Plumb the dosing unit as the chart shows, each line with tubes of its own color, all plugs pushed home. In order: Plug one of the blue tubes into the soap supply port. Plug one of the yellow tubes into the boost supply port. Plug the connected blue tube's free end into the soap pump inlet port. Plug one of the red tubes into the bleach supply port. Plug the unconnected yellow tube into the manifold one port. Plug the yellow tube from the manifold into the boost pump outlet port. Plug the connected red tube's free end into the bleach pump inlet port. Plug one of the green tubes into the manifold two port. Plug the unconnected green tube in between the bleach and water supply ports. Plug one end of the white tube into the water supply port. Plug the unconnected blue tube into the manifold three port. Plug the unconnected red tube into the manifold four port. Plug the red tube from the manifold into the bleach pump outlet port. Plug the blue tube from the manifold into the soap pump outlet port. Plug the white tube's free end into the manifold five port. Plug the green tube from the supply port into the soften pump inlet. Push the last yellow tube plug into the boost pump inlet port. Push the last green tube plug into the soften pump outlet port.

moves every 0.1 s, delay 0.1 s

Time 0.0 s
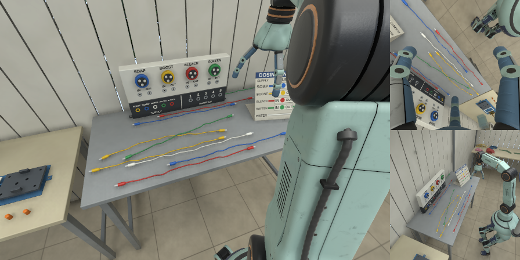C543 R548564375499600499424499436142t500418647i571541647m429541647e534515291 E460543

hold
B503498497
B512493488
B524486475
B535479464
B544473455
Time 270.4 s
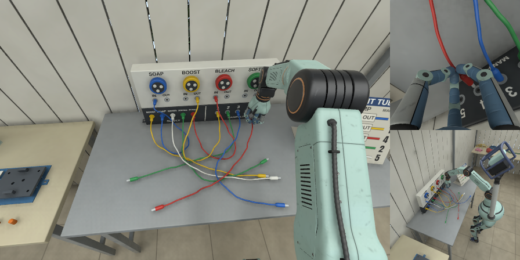C549 R567657400499600507460494591001t500492645i511504647m495501647e559555318 E494549

R499498508
R500500506
R501501505
R501503504
R501503504
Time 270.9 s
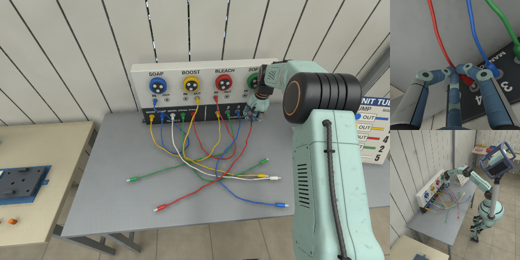C549 R567656403499600507460493592001t500492645i511504647m495501647e559558320 E494549

R500501503503503500500
R499499502506506501500
R499498500508507502500
R499499500509508502500
R499499502507506502500
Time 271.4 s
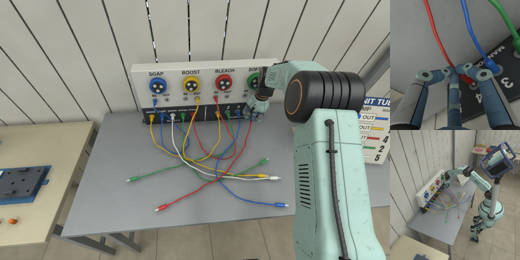C549 R567657405498599515467486593001t500491645i511503647m495501647e559555318 E494549

R499499504504503501500
R499499506
R499500507
R499500506
hold
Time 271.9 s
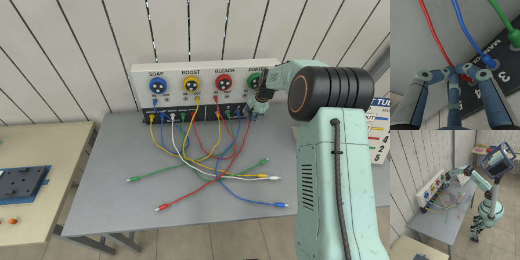C549 R566656406498598521473479594001t500491645i511503646m495500647e558553317 E494549

hold
hold
R499500506t500517490i475490483m525489480
R499500508t500521487i471488478m529487475
R499499509i471488478
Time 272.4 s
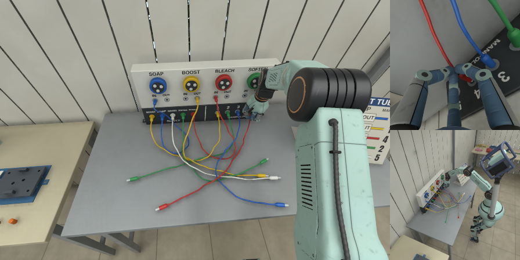C549 R566656407498598521473480594001t500490645i510502646m495499647e558554318 E494549

R499500509
R499500510m530487475
R499500510
R499500511m530488475
R499499511
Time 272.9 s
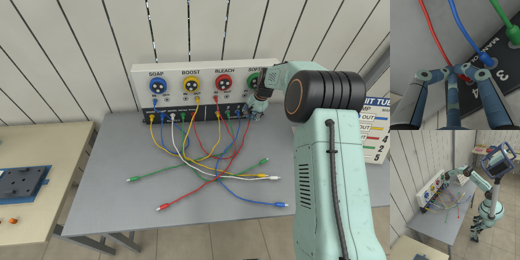C549 R566657409498598520473480594002t500489646i510500646m494497646e558556319 E494549

hold
hold
R499500505
R500500500
R500500497
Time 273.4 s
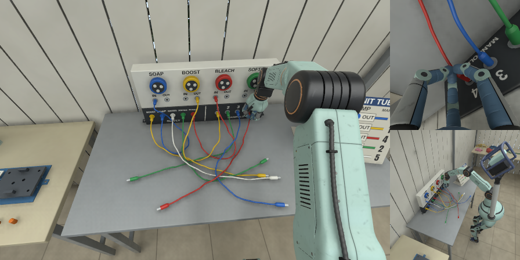C549 R566656409498598520473480594002t500489646i509499645m494497646e558556319 E494549

R500500494
R500500496
hold
hold
hold
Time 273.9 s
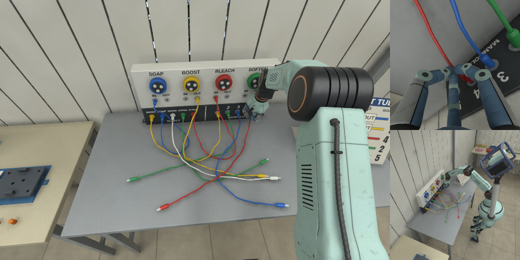C549 R566656406498598521473479594000t500491645i510501646m495499647e558553317 E494549

R500500502
R500500504
R499500507
R499500509
R499500510
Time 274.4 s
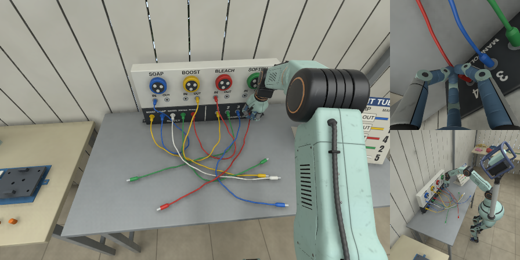C549 R566656407498598521473479594000t500491645i510501646m495499647e558554318 E494549

R499500512
R499499512
R499499512
hold
hold
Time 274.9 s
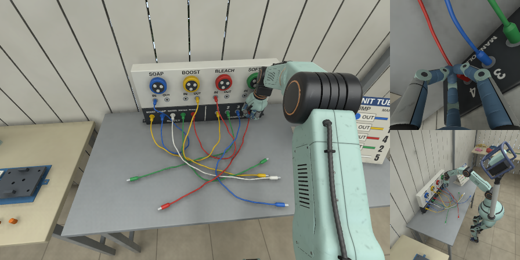C549 R566656410498598520473480594002t500489646i509499645m494497646e558557320 E494549

R500500504
R501501499
R501501495
R501500492
R501500493
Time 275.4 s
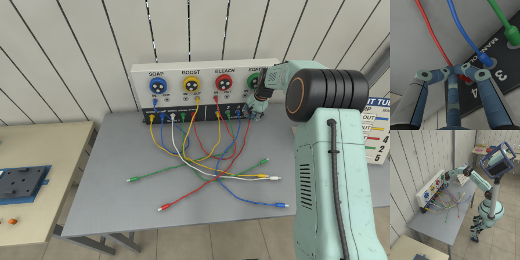C549 R566656408498598521473479594001t500490645i509500645m494498647e558555318 E494549

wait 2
Ri473487479
Rt500511492i481492486m520491483
Rt500497499i497501496m501502495
Rt500486502i509508501m487510500
Rt500483503i510508501m485510500
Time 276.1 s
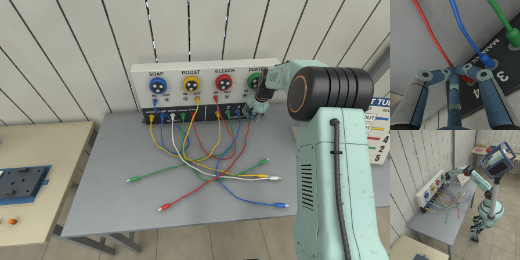C549 R566656406498598522473479594000t500492644i510503645m494501647e558553317 E494549

Rt500483504i510508502m486509502
Ri505503501m494504501
Rt500499500i501501500
Rt500503500
hold
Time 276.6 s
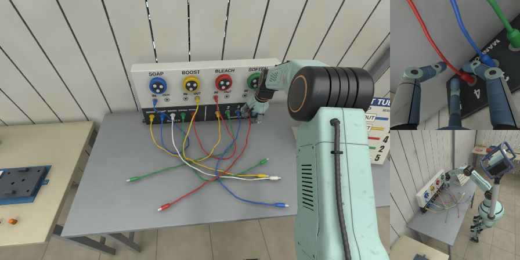C549 R566656406498598521473479594033t500474647i521512647m480512647e558553317 E494549

Rt500502500
hold
hold
R500491495
R500481489
R497470482499496500500
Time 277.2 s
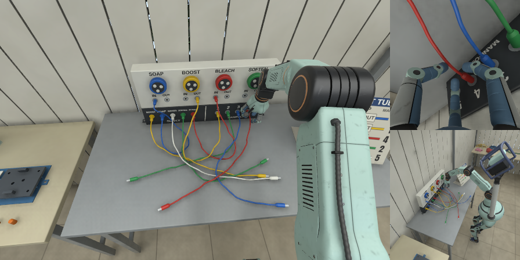C549 R566655405498598521473479594031t500477647i520512646m480512647e558552316 E494549

R493463479498490500500
R488458478498486500500
R484456477498483499500
R480461476498482499500
R477467475498481500500
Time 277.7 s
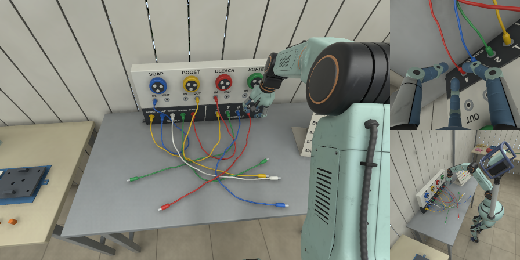C549 R562635394495598519455481587031t500477647i520512646m480512647e556537304 E494549

R476475474498482500500
R475482473497481499500
R474488473497481499500
R474492474498482499500
R475496474498482499500
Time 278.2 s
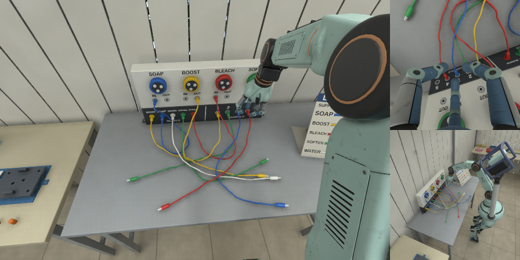C549 R550623381491599514430484569031t500477647i520512646m480512647e551526291 E494549

R474498473498481499500
R475499474498481499500
R475499475499481499500
R476500475499482499500
R476500475499482498500
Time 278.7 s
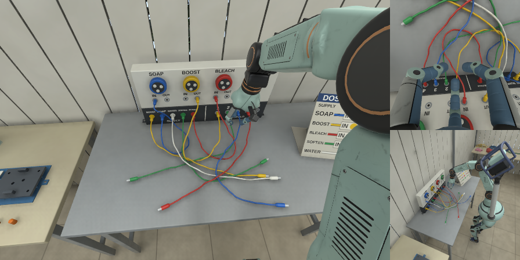C549 R535621365489599508408487538031t500477647i520512646m480512647e547520282 E494549

R476500476499482498500
R475500476498481499500
R476500475498481499500
R477500475499482499500
R476500475500482498500
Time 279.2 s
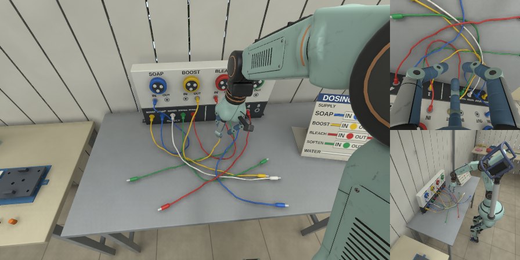C549 R522621351491600502401490504031t500477647i520512646m480512647e544517275 E494549

R475500475500482498500
R474500474499481499500
R475501474499481499500
R475501474500482499500
R474502473500482498500
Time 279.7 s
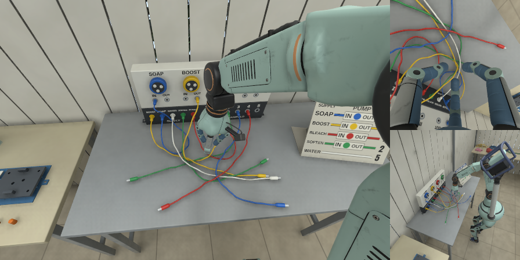C549 R508621337493600500405494469031t500477647i520512646m480512647e542514268 E494549

R474505473500482498500
R473509472500482499500
R473514472500481499500
R473520473500481499500
R475529474500481499500
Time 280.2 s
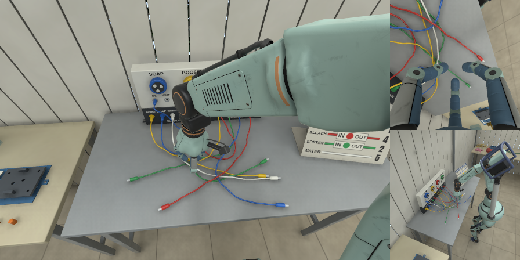C549 R496624323497600499419497442031t500477647i520512646m480512647e540513264 E494549

R477535476500482499500
R479541479501483499500
R482544482501485500500
R486541485501488500500
R489536488500491500500
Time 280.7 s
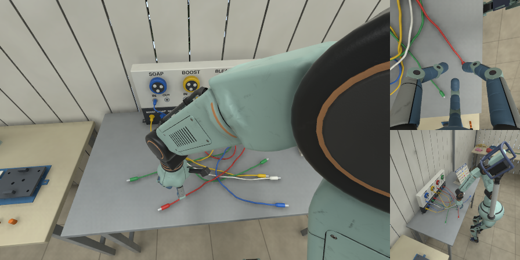C549 R483645309500600500445500416031t500477647i520512646m480512647e528518271 E494549

R493528492
R497521496
R499512498
hold
R500500500
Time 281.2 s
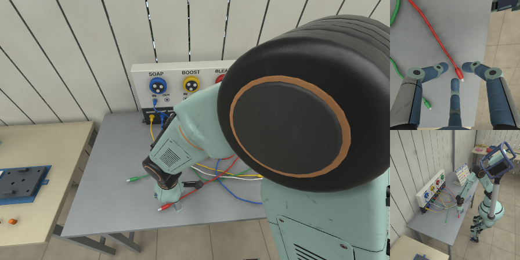C549 R479659305500600500452500412031t500477647i520512646m480512647e519524277 E494549

hold
R500501501
R498507503
R496514505
R497516505501501501500
R499516504
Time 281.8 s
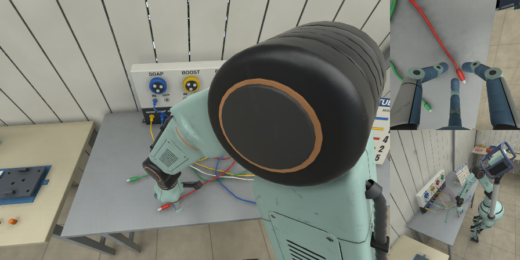C549 R478662306500600500452500412031t500477647i520512646m480512647e517526279 E494549

R500514502
R500511501
hold
hold
hold
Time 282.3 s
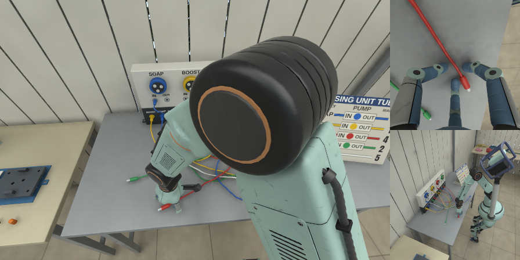C549 R478668307500600500451500413031t500477647i520512646m480512647e514529282 E494549

hold
R500502500t500506500i496498500m504497500
R500503499
R500503499t500506500i496498500m504497500
R500504499t500506500i496498500m505497500
R499504499t500506500i496498500
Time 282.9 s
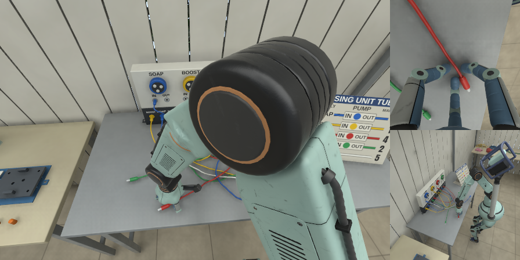C549 R478668307499600501451500413023t500482647i517510646m483510647e513529283 E494549

Rt500505500i497498501m505497500
R499504499t500505500i497498500m505498500
R499504499t500505500i496498500m504498500
R498504499t500505500i496498500m505498500
Rt500505500i496498500m505498500
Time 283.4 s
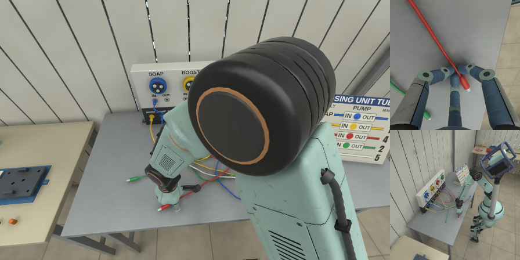C549 R477668307499600501451501413008t500490647i513507646m490506647e513529282 E494549

R498504498t500506500i495497500m505497500
Rt500502499i499499499m506497499
R499503499m507497499
R499501499m508497498
R500496499t500504498i496498498m504499498
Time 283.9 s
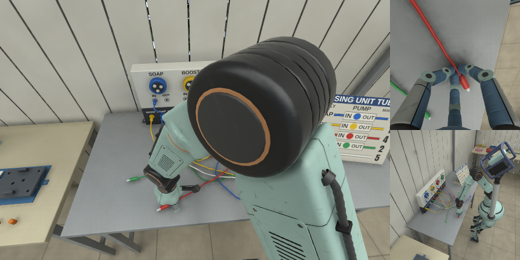C549 R477668307500600501451501413005t500491648i513507647m493503648e513529282 E494549

R501491499t500509496i489495495m508496494
R500486500t500513493i483492491m514492489
R499484500t500515492i481490489m518490487
R500489500
R500497500
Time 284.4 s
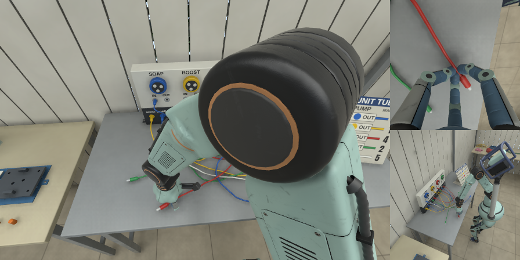C549 R477662306499600501451500413001t500494647i512507647m495503647e516526279 E494549

hold
hold
R501489501
R502477502500501500500t500517490i478488486m521488484
R506466506500506500500t500518489i478487485m522487483
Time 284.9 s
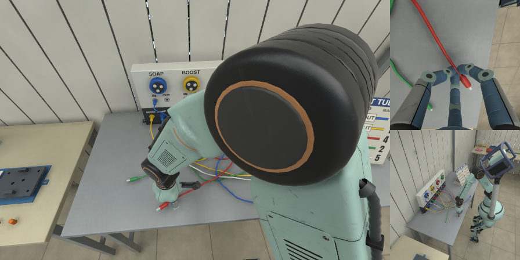C549 R477660307499600501451500413001t500494647i512507647m495503647e518525278 E494549

R509460511499511500500i478487485
R511457514499515500500
R512459515499517500500
R513461516499519501500
R513466515499519501500
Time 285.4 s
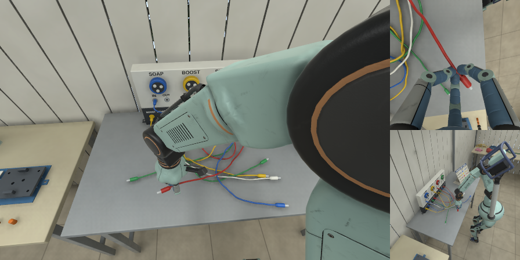C549 R482639313499600500434499425001t500494647i511506646m495503647e530517269 E494549

R514471517500518500500
R516476519500518500500
R517480521500519500500
R518483522500519500500
R519487523500519500500
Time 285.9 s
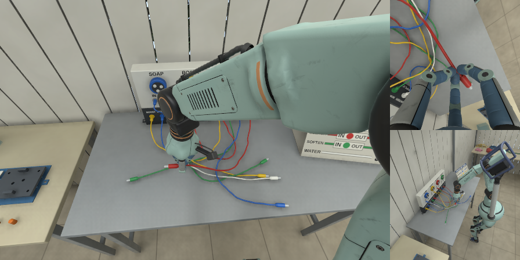C549 R490623323497600500412498453001t500494647i512506646m495503647e538514265 E494549

R518490523500518501500
R518494523500518501500
R519496523500518500500
R519498524500518500500
R519499523500518500500
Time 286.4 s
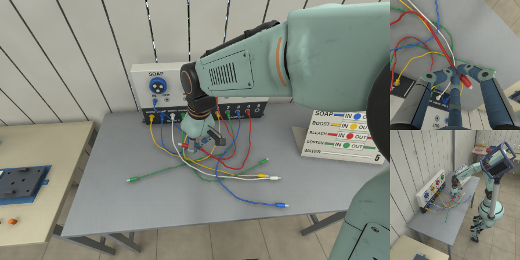C549 R499619334496600501401496483001t500494647i512506646m495503647e540515268 E494549

R519500523501519500500
R519500523501519500500
R519500523501518501500
R519500524501518501500
R520500524501519500500
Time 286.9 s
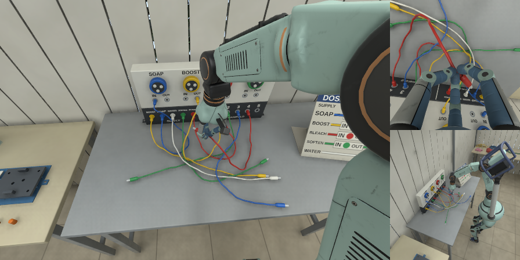C549 R510618348495600503403495522001t500494647i512506646m495503647e541517274 E494549

R520500524501518500500
R520501524501518500500
R520500525501518500500
R521501527501519501500
R522502528501519501500
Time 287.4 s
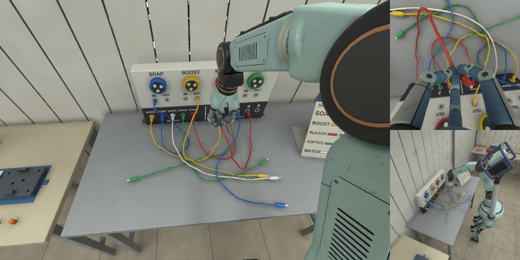C549 R521618362496600505416494554000t500494647i512506646m495503647e542520281 E494549

R523503528501518500500
R524504530501518500500
R522510535501519500500
R518515538501518500500
R512520537501514500500
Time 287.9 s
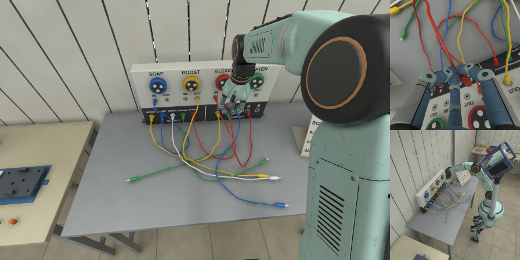C549 R533621379497600507440493580000t500494647i512505646m495503647e545528294 E494549

R504520531502509500500
R500518524501505499500
R499514518
R499507509501500500500
R500502503
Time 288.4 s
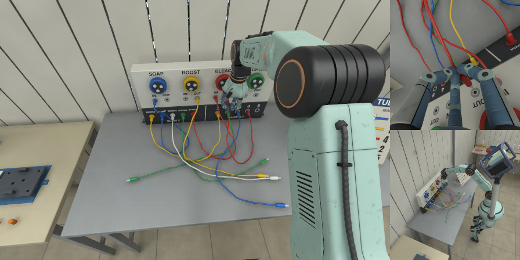C549 R536631394499600507453493588000t500494647i512505646m495503647e544540307 E494549

hold
hold
R500499504
R501498508501500500500
R501499509
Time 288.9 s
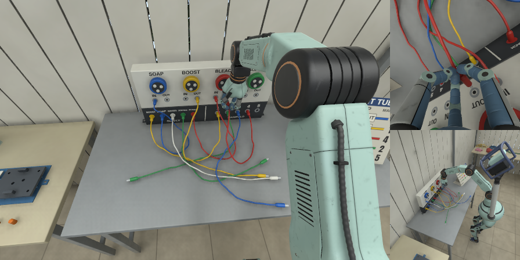C549 R536631396499600509453492588000t500494647i512505646m495503647e544541308 E494549

R501499508
R501501507
R501502505
R500502504
R500501504501501500500
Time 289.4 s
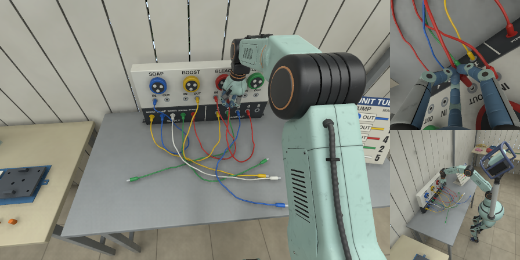C549 R536631400499600509454491588000t500494647i512505646m495503647e545544311 E494549

R500501502503504501500
R500501500505507502500
R500500500506508502500
R500500500506509502500
R499500501507509502500
